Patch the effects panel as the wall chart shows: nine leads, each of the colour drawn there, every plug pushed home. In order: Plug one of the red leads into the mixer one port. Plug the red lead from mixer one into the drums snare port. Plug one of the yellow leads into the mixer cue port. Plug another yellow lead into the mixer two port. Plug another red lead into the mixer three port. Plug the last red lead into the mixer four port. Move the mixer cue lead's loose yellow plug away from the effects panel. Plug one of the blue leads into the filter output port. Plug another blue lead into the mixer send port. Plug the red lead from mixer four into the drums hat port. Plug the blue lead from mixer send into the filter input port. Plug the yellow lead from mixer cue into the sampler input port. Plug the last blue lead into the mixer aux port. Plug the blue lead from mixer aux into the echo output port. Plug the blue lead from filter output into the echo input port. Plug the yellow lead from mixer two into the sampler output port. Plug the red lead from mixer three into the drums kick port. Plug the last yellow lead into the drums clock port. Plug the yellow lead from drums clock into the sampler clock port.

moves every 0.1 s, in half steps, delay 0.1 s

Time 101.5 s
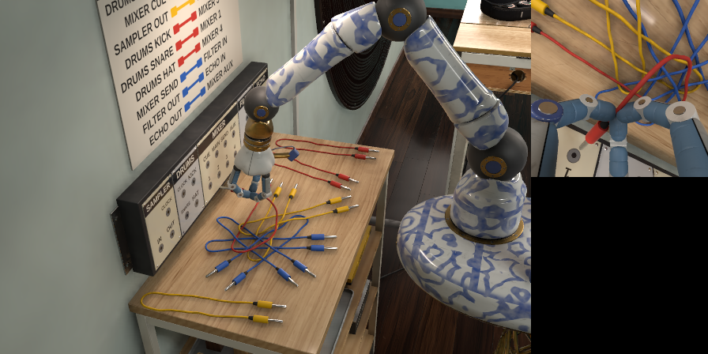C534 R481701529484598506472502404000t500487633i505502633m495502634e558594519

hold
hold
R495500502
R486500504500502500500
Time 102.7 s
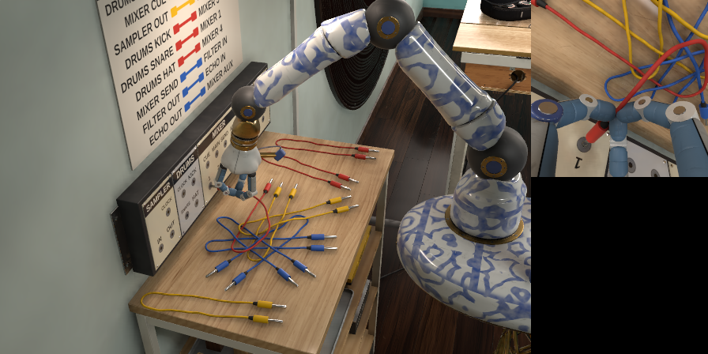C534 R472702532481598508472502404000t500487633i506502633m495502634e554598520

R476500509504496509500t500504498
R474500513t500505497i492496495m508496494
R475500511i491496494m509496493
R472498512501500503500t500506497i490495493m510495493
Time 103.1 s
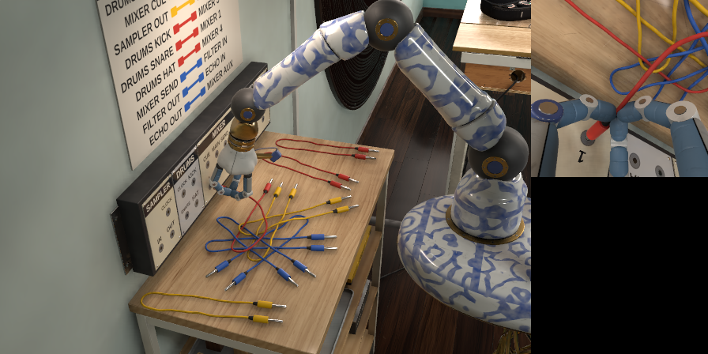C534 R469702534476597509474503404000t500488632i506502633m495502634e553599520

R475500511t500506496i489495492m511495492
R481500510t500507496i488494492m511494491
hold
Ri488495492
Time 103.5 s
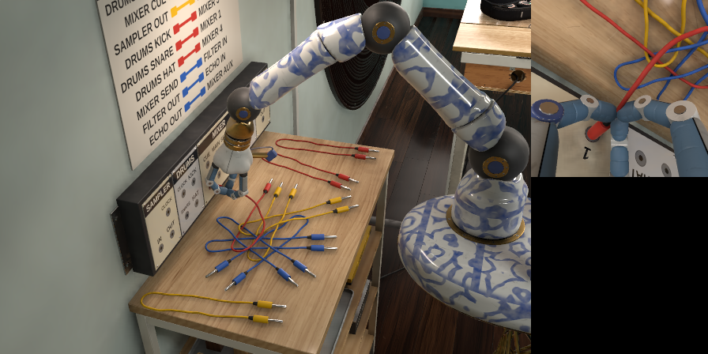C534 R467702535476597510473503404000t500488632i506502633m496502633e551601520

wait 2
R491500504t500505497i490496493m509495493
R497500501t500501498i497500496m501499496
R500500500t500496500i506505499m492505499
R500498500t500494501i509507500m489506500
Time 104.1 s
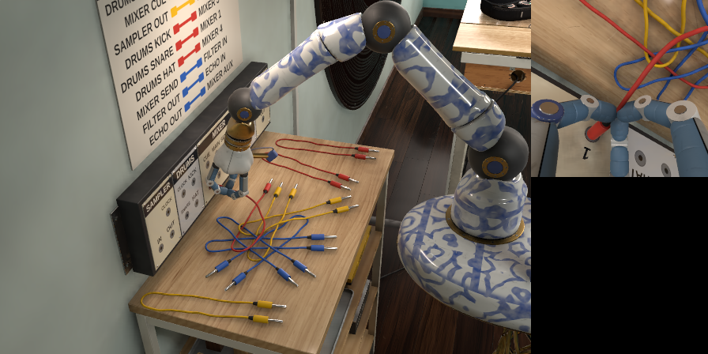C534 R467702534475596510473503404000t500488632i507502633m496503633e552600520

R504492500t500494502i509506501m489506500
R511486497t500496501m494503500
R517476494501502498500t500499500i502501500m498501500
R526468492499506497500
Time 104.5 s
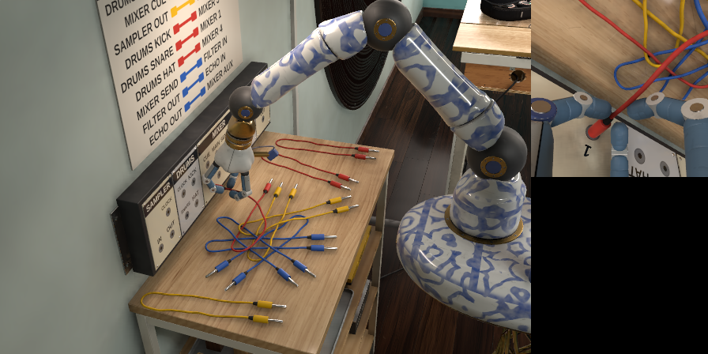C534 R468700534475596510474503404020t500482633i515509633m485509632e553599520

R553462491498520496500t500501500
R582460498497536494500
R596470518494556490500
R592486541491574488500
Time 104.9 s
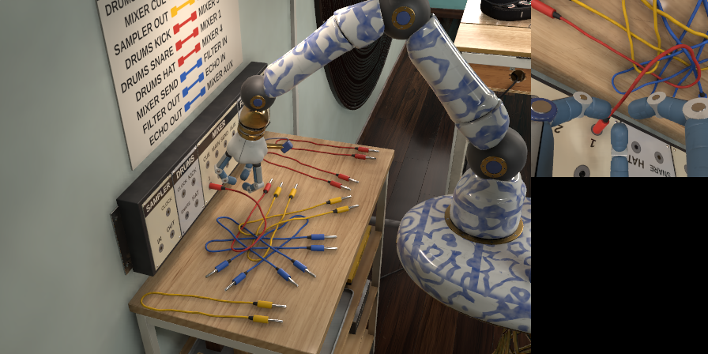C534 R478693533479597512461503408020t500482633i516509632m484509632e561591516

R576502569488584489500
R556510587485588489500
R530516600484590491500
R506522602483590493500
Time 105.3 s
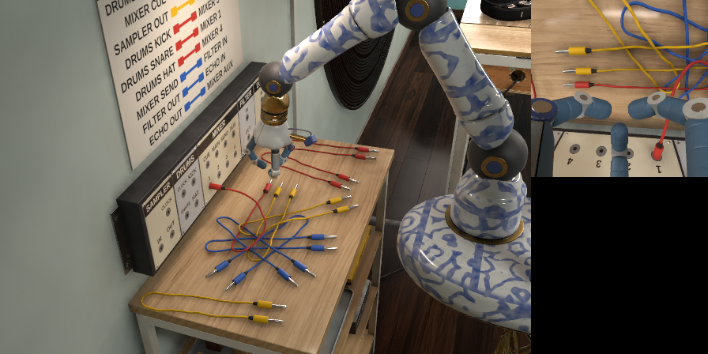C534 R495692546492599512418500443020t500482633i516509632m485509632e566589517

R482524589486582497500
R469520567487570499500
R469514542491550500500
R476510521496530502500
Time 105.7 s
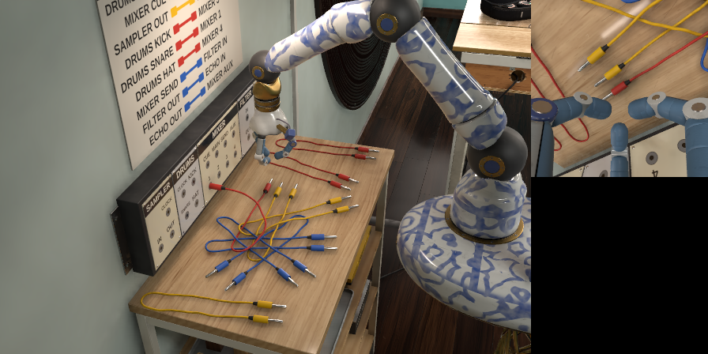C534 R492697563500600502400500499020t500482633i516509632m485509632e556599526

R488504509499514502500
hold
R500500500
hold
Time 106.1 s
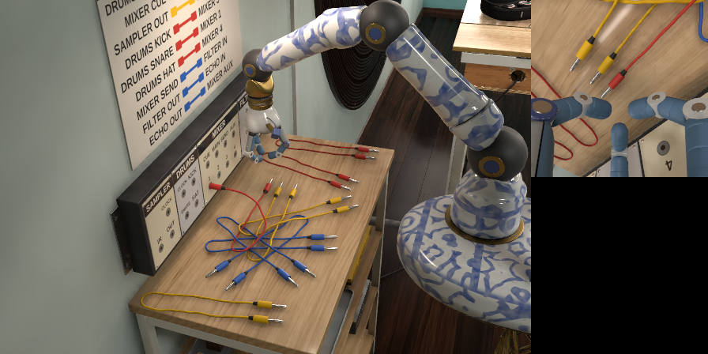C534 R489698566500600500401500513020t500482633i516509632m485509632e553602528

R499502497
R498512496500502500500
R496528491500504500500
R493550484500510500500
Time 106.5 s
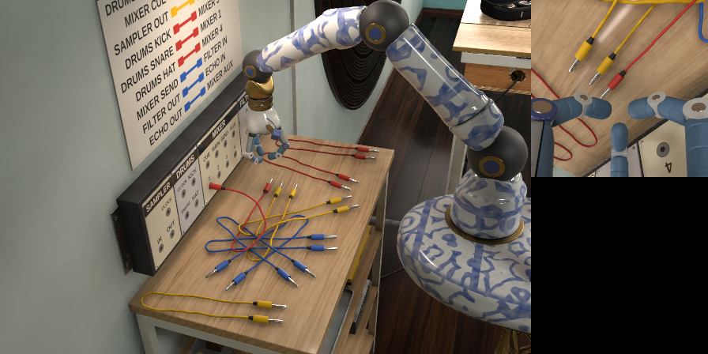C534 R489699566500600500401500514020t500482633i516509632m485509632e553603528

R490568481502514501500
R490578481502514501500
R493576484500512500500
R495566488500508500500
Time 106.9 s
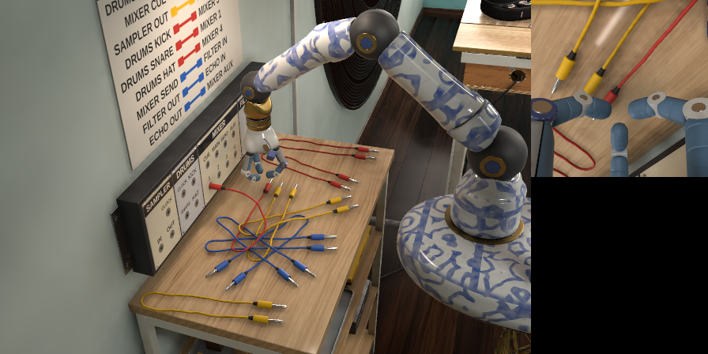C534 R487712562500600500402500522020t500482633i516509632m485509632e548608528

R498554492
R498536495
R501522498
R500512500
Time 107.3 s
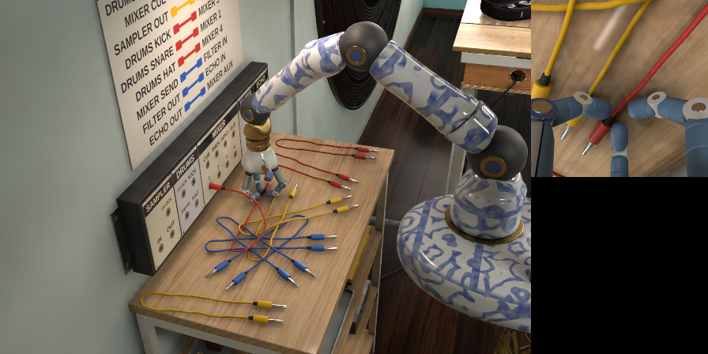C534 R486723560501600500403501525020t500483632i516509632m485509632e544613528

hold
Rt500498502
Rt500497502
hold
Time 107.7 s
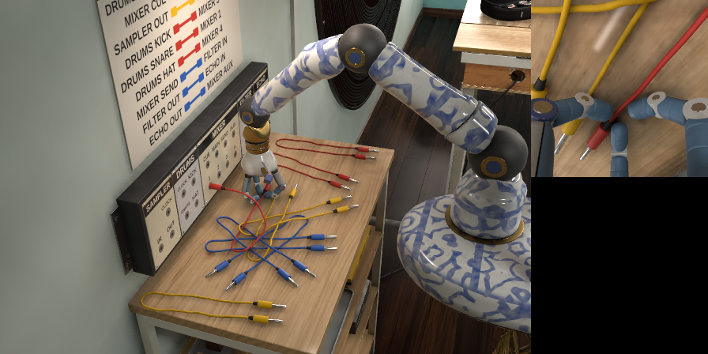C534 R486724560501600500403501526019t500484631i516509632m485509632e543614528

Rt500497503
Rt500497503
hold
Rt500496503
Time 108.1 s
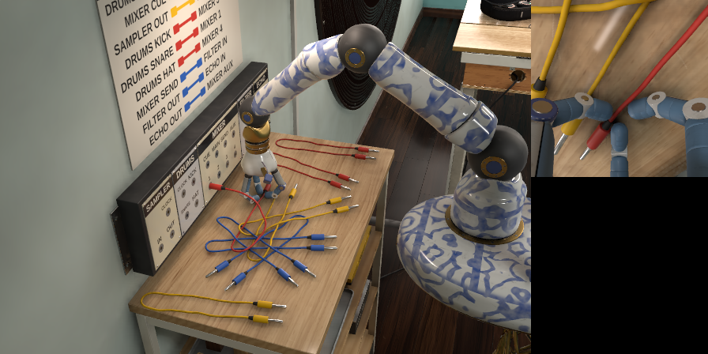C534 R486724560501600500403501526019t500484632i516509632m485509632e543614528

Rt500503502i496498500m504498500
Rt500504501
R502508504t500504501i496498500m504498500
Rt500504500i496497500m504497500
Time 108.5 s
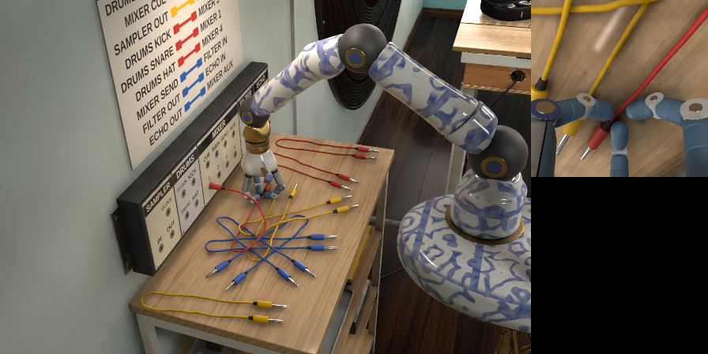C534 R486724560501600500403501526013t500486632i513508633m487508633e543614528

Rt500504501i496497500m504497500
R500506504i496497500m504497500
Rt500505500i495497499m505497499
R500506504t500500499i494497498m505497499
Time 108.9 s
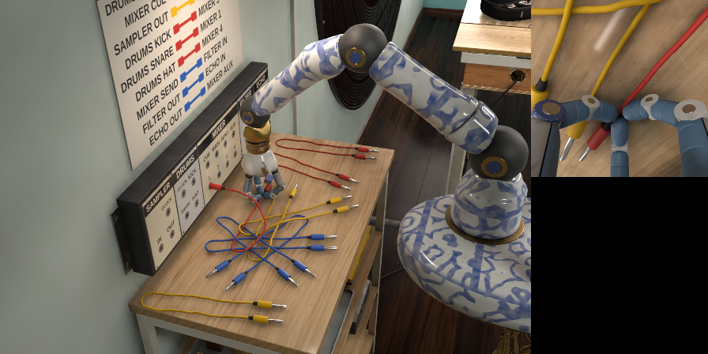C534 R486724560501600500403501526007t500489633i511506634m491506633e543614528

R500504504t500500499i498499498m505496499
R502498505m505496499
R502486504m505496499
R501472503m506496499
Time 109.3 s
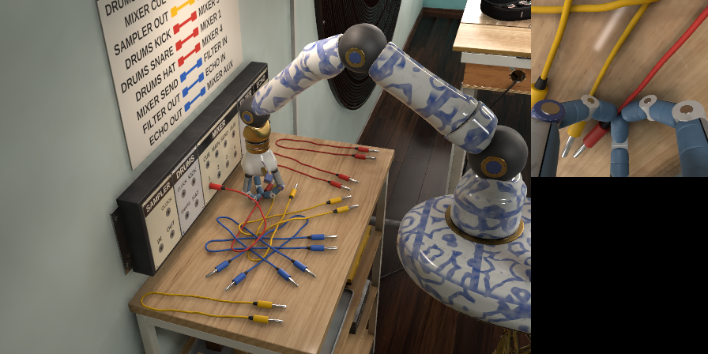C534 R486724560501600500403501526004t500489633i509506634m494504634e543614528

R500462500t500503498i496497497m504498496
R500466500t500506496i493495495m506496493
R500476500m507496493
R500488500
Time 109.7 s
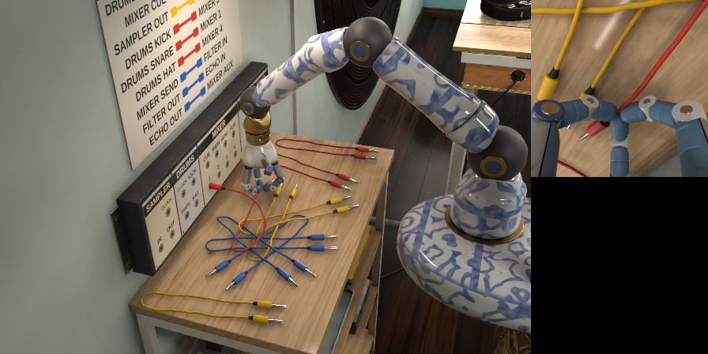C534 R486718560500600500403500525002t500489633i508505632m495503634e546610527

Rt500506497
Ri494496496
hold
hold
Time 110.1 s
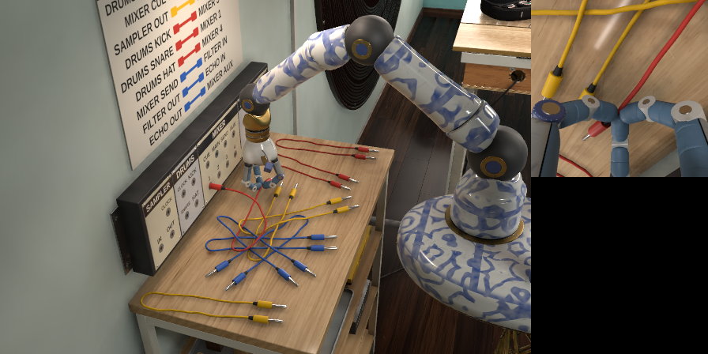C534 R486716560500600500403500525001t500489633i508505632m495504634e546609527

R502498501t500506496m508495493
R511496497
R522490490500498500500i493495495
R541482480502490501500
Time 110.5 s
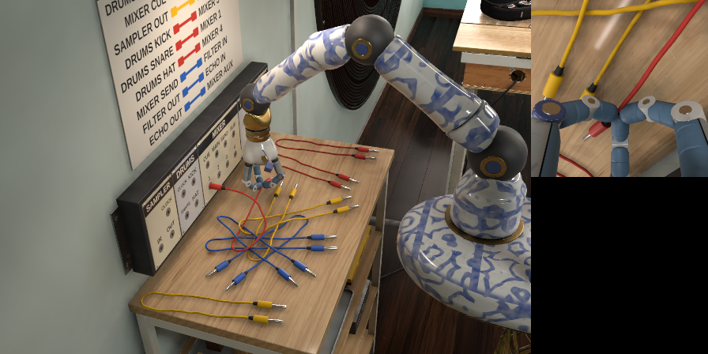C534 R487716560500600500403500525001t500489633i508505632m495504634e547609527

R559474469503480499500e539448472
R570466457504468498500t500507496i492495495m509494492
R570462446506460497500t500508495i492495494m510493491
R564462435508454498500i491494493
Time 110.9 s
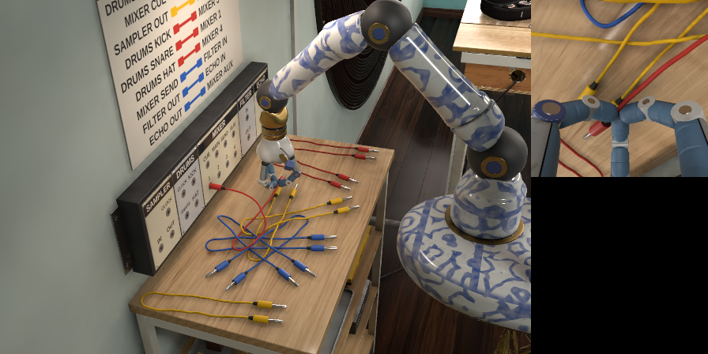C534 R498711554500600502401499512001t500489633i508505632m495504634e555598522

R555462428508452498500
R539462416506450497500
R521464411508450498500
R502470407507450499500
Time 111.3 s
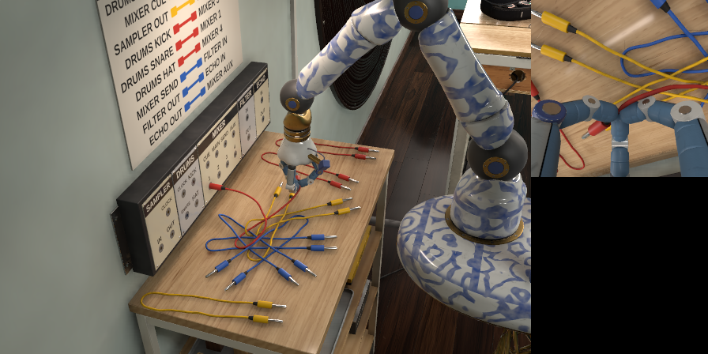C534 R510703540498600508402500479001t500489633i508505632m495503634e567587513

R487474405506450501500
R472480408506450501500
R460484413508450502500
R448490418507450504500
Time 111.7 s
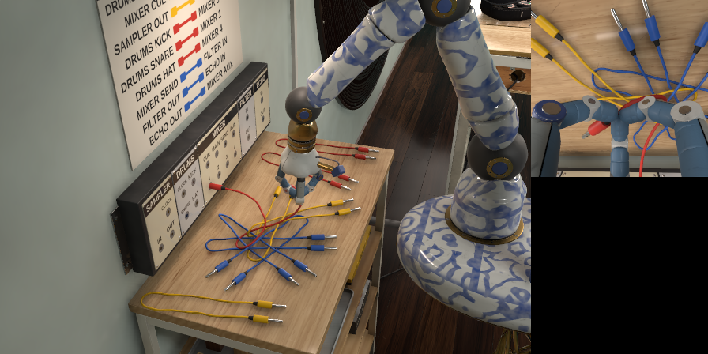C534 R508698521493599513416501446001t500489633i507505632m495503634e573583505

R440494424504450505500
R428500436504450505500t500507496i492495495m509494492
R421506448505450507500t500506496i493495495
R414512465505452507500t500507496
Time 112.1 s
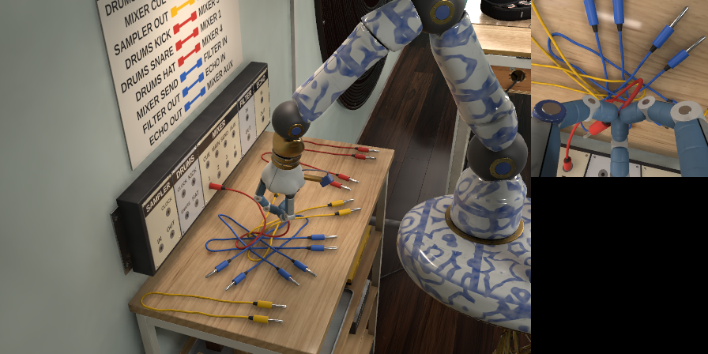C534 R495696505486598514441503419001t500489633i507505632m495503634e568585501

R410514484502456508500t500508495i492494494m510494491
R418514502502464508500i491494493m511493490
R433512513502474505500
R454508515501486503500
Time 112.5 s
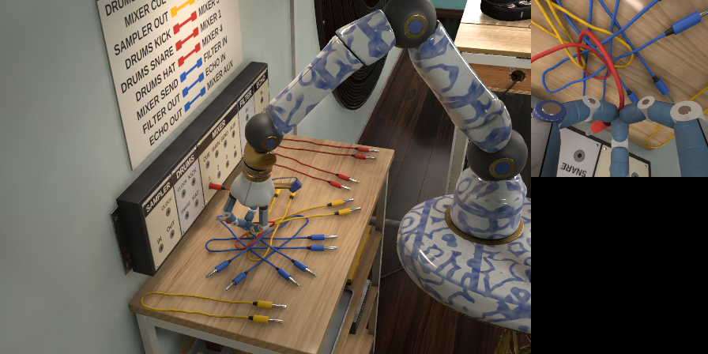C534 R477699500478597511469504405001t500490633i507505632m495503634e558592503

R472506512501494503500
R487502506
R496500502
R499500502499500502500
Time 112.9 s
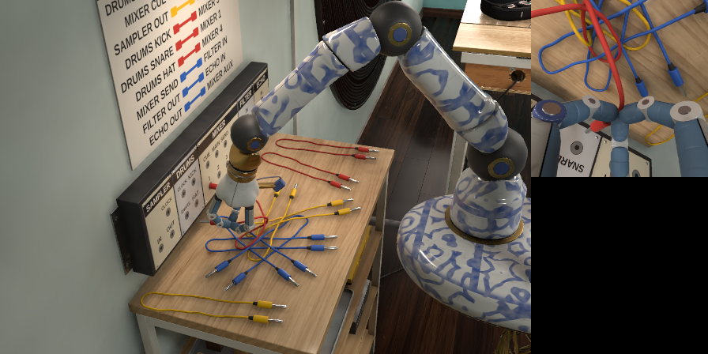C534 R471700502476597510475504403001t500490633i507505632m495503634e553596505

hold
hold
hold
R497500501501500503500
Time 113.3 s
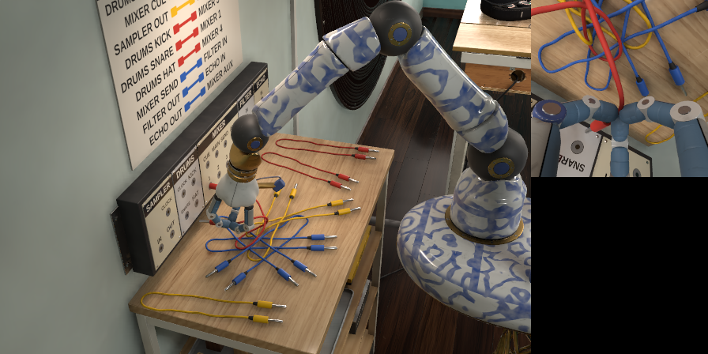C534 R470700502476596510475503403001t500490633i507505632m495503634e553596505

R495500502502500505500
R490500501504500509500
R486500504506500513500
R484500505507498516500
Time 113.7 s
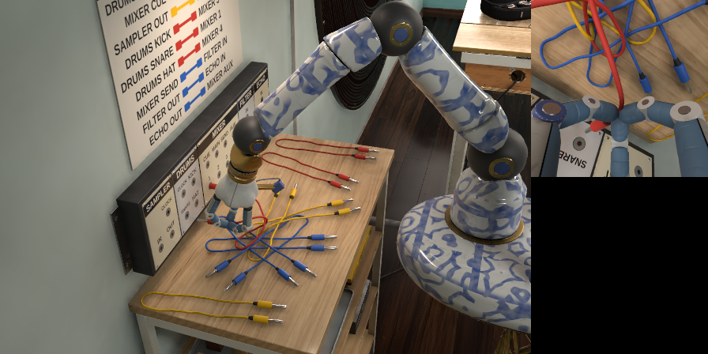C534 R469701502471595511475504403001t500490633i507505632m495503634e553595504

R486500504505498515500
R490500501505498512500
R493500501502500508500
hold
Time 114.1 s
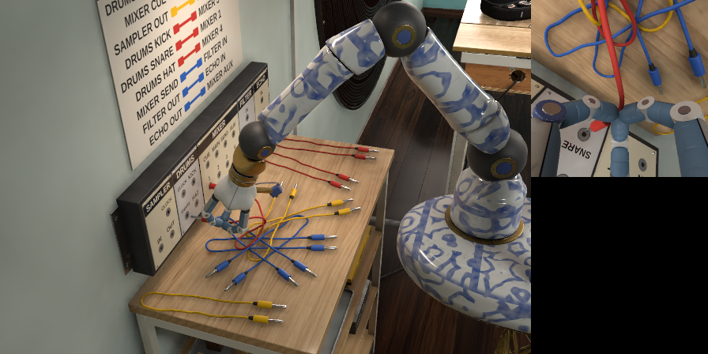C534 R466701503462591514476505403001t500490633i507505632m495503634e554595501

hold
R501498503502500501500
hold
R500500500
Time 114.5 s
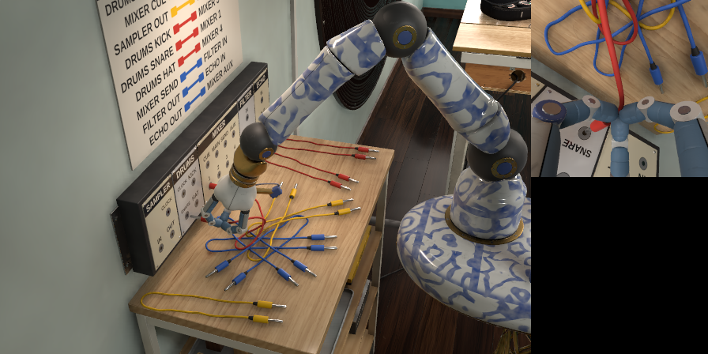C534 R466701503461591515475506403001t500490633i507505632m495503634e554595500

hold
hold
R497498501500498500500
R494498503
R489500507
